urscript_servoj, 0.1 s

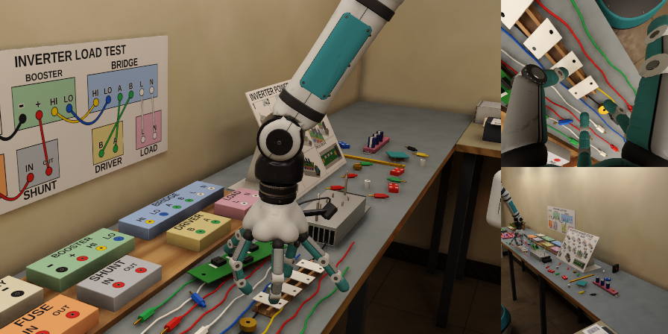R joints -39 44 107 0 29 -65, 453 317 52, 0 0 -100, -24 97 0, 76, tips 0 -53 147, 112 -37 129, 25 34 147, -25 34 147, -112 -37 129. Torso joints 745. Base. Camera -124 954 523, 68 -67 -30, -69 -72 5
servoj([-0.6758, 0.7635, 1.8739, 0.0067, 0.4997, -1.1388])
rq_move(133)
set_thumb([0.000, -0.053, 0.147])
set_index([0.112, -0.037, 0.129])
set_middle([0.025, 0.034, 0.147])
set_ring([-0.025, 0.034, 0.147])
set_little([-0.112, -0.037, 0.129])
set_torso([0.745])
set_base([0.000, 0.000, 0.0000])

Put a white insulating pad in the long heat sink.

servoj([-0.6773, 0.7622, 1.8753, 0.0027, 0.4990, -1.1317])
rq_move(167)
set_thumb([0.000, -0.042, 0.147])
set_index([0.112, -0.036, 0.130])
set_middle([0.018, 0.024, 0.147])
set_ring([-0.018, 0.024, 0.147])
set_little([-0.112, -0.036, 0.130])
